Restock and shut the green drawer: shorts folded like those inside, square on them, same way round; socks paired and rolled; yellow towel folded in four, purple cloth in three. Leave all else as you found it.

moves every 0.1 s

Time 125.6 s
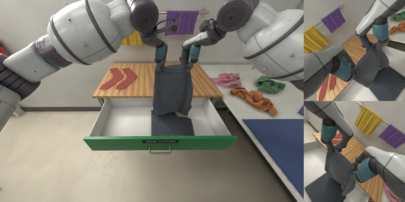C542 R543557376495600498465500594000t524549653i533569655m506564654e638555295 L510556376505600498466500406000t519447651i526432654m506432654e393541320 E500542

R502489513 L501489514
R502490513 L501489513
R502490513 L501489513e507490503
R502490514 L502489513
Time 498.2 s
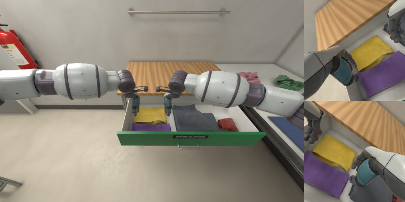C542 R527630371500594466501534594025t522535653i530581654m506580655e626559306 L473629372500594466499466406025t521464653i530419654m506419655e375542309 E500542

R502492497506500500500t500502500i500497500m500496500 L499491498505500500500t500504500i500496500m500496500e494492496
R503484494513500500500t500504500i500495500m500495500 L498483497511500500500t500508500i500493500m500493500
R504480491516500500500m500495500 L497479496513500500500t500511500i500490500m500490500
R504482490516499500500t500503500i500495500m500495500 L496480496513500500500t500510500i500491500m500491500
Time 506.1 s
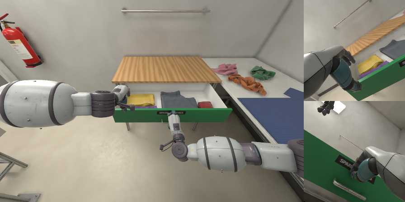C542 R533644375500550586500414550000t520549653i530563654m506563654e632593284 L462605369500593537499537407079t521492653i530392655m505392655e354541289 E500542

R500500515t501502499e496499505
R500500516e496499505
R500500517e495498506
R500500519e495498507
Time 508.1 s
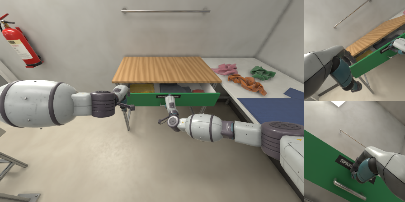C542 R532644420500550587500413550000t520549652i531563654m506563654e616590300 L462605369500593537499537407079t521492653i530392655m505392655e354541289 E500542

R501500524e489499509
R501500523e489499508
R501500521e489499508
R500500520
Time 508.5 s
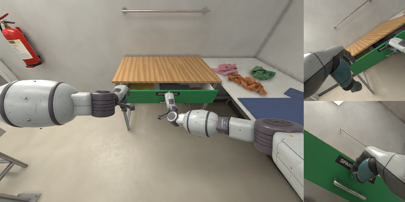C542 R533644429500550587500413550000t520549652i530563654m506563654e612590304 L462605369500593537499537407079t521492653i530392655m505392655e354541289 E500542

R500501519
R500501518
R501500516
R500500515
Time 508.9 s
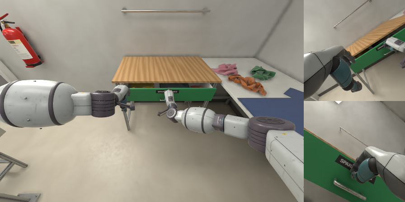C542 R533644436500550587500413550000t520549652i530563654m506563654e608590306 L462605369500593537499537407079t521492653i530392655m505392655e354541289 E500542

R500501514e490498507
R500501513
R500500513
R500500512
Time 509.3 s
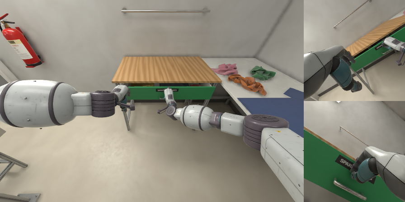C542 R533644441500550587500413550000t520549652i530563654m506563654e604590308 L462605369500593537499537407079t521492653i530392655m505392655e354541289 E500542

R501501512
R501501511
R500501510
R500500510
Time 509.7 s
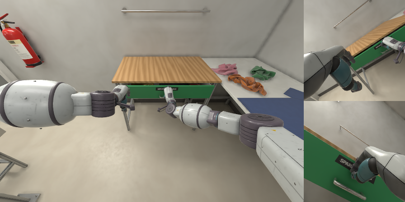C542 R533644446500550587500413550000t520549652i530563654m506563654e601590310 L462605369500593537499537407079t521492653i530392655m505392655e354541289 E500542

R500500509
R500501506
hold
hold
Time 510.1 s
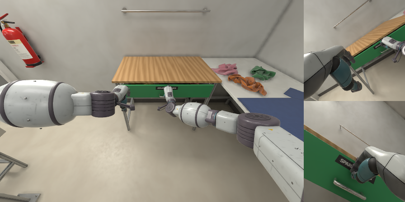C542 R533644448500550587500413550000t520549652i530563654m506563654e599590310 L462605369500593537499537407079t521492653i530392655m505392655e354541289 E500542

hold
R500500504
R500500508e493497505
R500501510
R500501510t500501499
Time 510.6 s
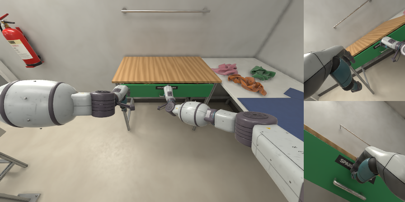C542 R533644450500550587500413550000t520549652i530563654m506563654e597589312 L462605369500593537499537407079t521492653i530392655m505392655e354541289 E500542

R500501508
R500500508
R500501508t501502500
R500501508
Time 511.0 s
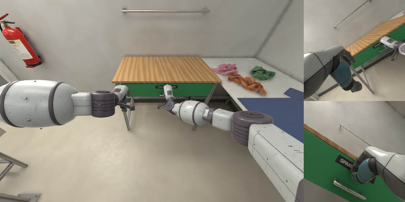C542 R533644454500550587500413550000t520548652i530563654m506562654e595590313 L462605369500593537499537407079t521492653i530392655m505392655e354541289 E500542

R500501506
R500501506i500501500
R500500505
R500500505
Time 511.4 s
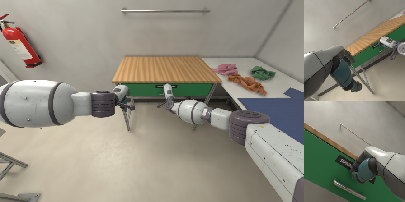C542 R533644456500550587500413550000t520549652i530563654m506563654e593590314 L462605369500593537499537407079t521492653i530392655m505392655e354541289 E500542

R500501505
R500501505
R500501504
R500501503
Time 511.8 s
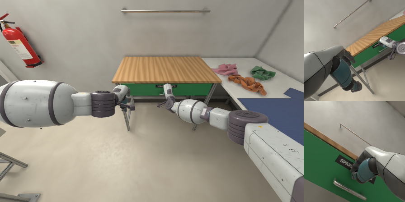C542 R533644458500550587500413550000t520549652i530563654m506562653e592590314 L462605369500593537499537407079t521492653i530392655m505392655e354541289 E500542

R500501503
hold
R500501503
hold
R500501502
R500501495
R500500487e513497497
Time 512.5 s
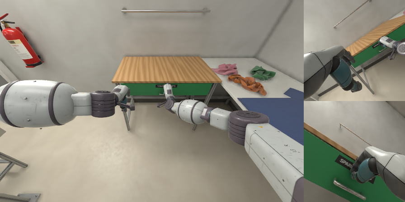C542 R533644456500550587500413550000t520549652i530564654m506563654e593590313 L462605369500593537499537407079t521492653i530392655m505392655e354541288 E500542

R500500481e517497495
R501498479t501502500i500499500e518498493
R500499478e517499492
R500498478m500501500
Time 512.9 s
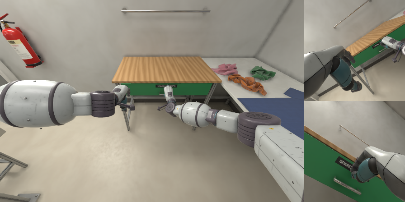C542 R533644447500550587500413550000t520549652i531564655m506563654e600589311 L462605369500593537499537407079t521492653i530392655m505392655e353541289 E500542

R500498476499500500500t500491501i500510502m499511502
R501496475498500500500t500472502i501527503m499523502
R502494474497500500500t500460501i500536501m500536501e522493491
R502491474497500500500t501466499i499534498e523490491
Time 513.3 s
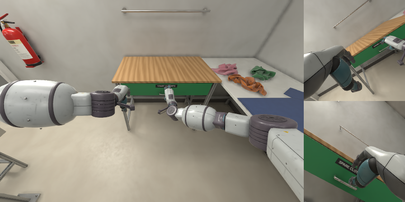C542 R533641436500553585500415553053t520519654i531594657m506592656e609588307 L462605369500593537499537407079t521492653i530392655m505392655e353541289 E500542

R503490474497500500500t501481499e523491490
R503491473497500500500m500512499e522492490
R503490475497499500500e521491490
R503490476497499500500e519491490
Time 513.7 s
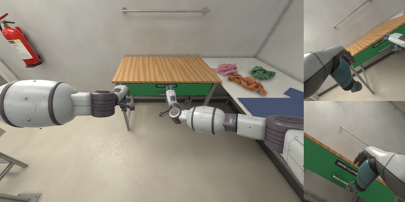C542 R534638424500557582500418557080t521507653i530608654m506608655e618584302 L462605369500593537499537407079t521492653i530392655m505392655e353541288 E500542

R503489477497500500500e517491491
R502490478496500500500
R502491480496500500500
R503491480496500500500
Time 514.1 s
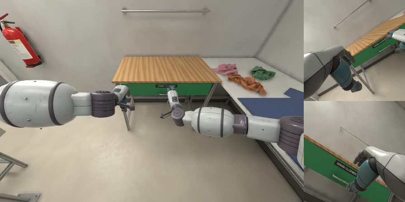C542 R535634415500561579500421561081t521507653i530608654m506609655e625581298 L462605369500593537499537407079t521492653i530392655m505392655e354541289 E500542

R503491480496500500500e514490493
R503491480496500500500e513489494
R502491481496500500500
R503490482496500500500
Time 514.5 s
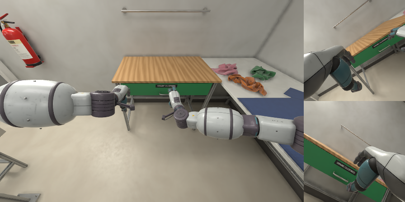C542 R537630406500565576500424565081t521507653i530609654m506609655e631577295 L462605369500593537499537407079t521492653i530392655m505392655e354541289 E500542

R503490483496500500500
R503491483496500500500
R502491484496500500500e509489495
R502491486496500500500
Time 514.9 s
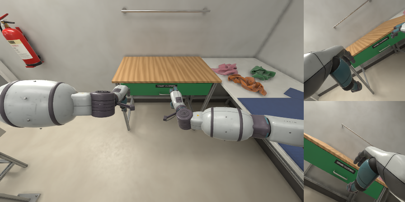C542 R537626399500570572500428570081t521507653i530609654m506609655e635574292 L462605369500593537499537407079t521492653i530392655m505392655e353541289 E500542

R501494491
hold
hold
hold
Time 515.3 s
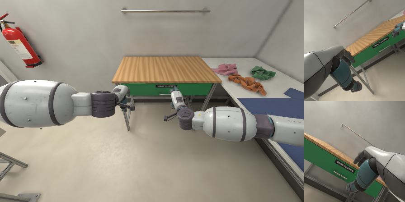C542 R538625397500571571500429571081t521507653i530609654m506609655e637572291 L462606369500593537499537407079t521492653i530392655m505392655e354541289 E500542

hold
hold
R501500501
hold
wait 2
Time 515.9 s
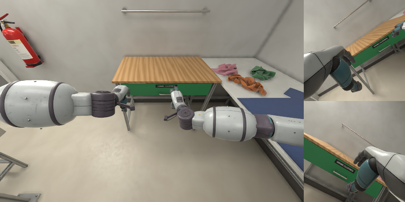C542 R538625398500571571500429571081t521507653i530609654m506609655e637572291 L462606369500593537499537407079t521492653i530392655m505392655e354541289 E500542

hold
hold
hold
hold
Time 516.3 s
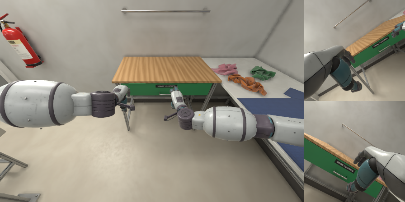C542 R538625398500571571500429571081t521507653i530609654m506609655e637572291 L462606369500593537499537407079t521492653i530392655m505392655e354541289 E500542

hold
hold
hold
hold
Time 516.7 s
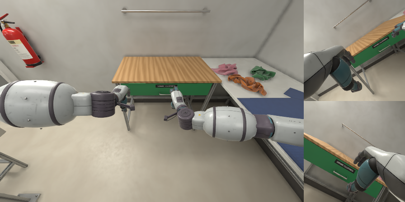C542 R538625398500571571500429571081t521507653i530609654m506609655e637572291 L462606369500593537499537407079t521492653i530392655m505392655e354541289 E500542

done
